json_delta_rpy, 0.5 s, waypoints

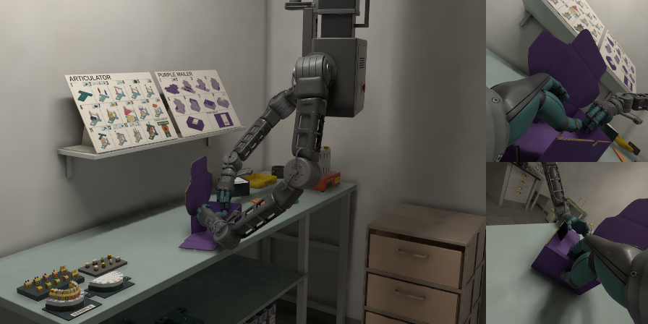R 436 -14 46, 1 22 -97, -7 97 22, 6, tips 17 41 122, 24 62 125, 7 62 125, -11 43 53. L 419 141 80, 11 -99 -11, -95 -7 -32, 53, tips 24 -16 125, 21 -83 125, 4 -84 125, -10 -85 121. Base. Camera -300 1972 671, 31 -93 -20, -95 -32 0

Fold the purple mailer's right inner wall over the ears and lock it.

{"right": {"position": {"x": -5.5, "y": -0.5, "z": 5.2}, "rotation": {"roll": -4.0, "pitch": 3.2, "yaw": 0.3}, "grip": 0.13, "thumb": {"thumb_x": -0.2, "thumb_y": -4.4, "thumb_z": 0.3}, "index": {"index_x": 0.7, "index_y": 4.7, "index_z": 0.1}, "middle": {"middle_x": 0.5, "middle_y": 4.2, "middle_z": 0.4}, "ring": {"ring_x": 0.0, "ring_y": 0.4, "ring_z": 0.6}}, "left": {"position": {"x": -5.7, "y": 1.2, "z": -8.7}, "rotation": {"roll": -1.0, "pitch": 0.7, "yaw": 0.1}, "grip": 0.60, "thumb": {"thumb_x": -9.0, "thumb_y": 4.8, "thumb_z": -0.3}, "index": {"index_x": -0.1, "index_y": 0.4, "index_z": -0.1}, "middle": {"middle_x": -0.1, "middle_y": 0.5, "middle_z": 0.1}, "ring": {"ring_x": -2.4, "ring_y": 1.3, "ring_z": 0.2}}}
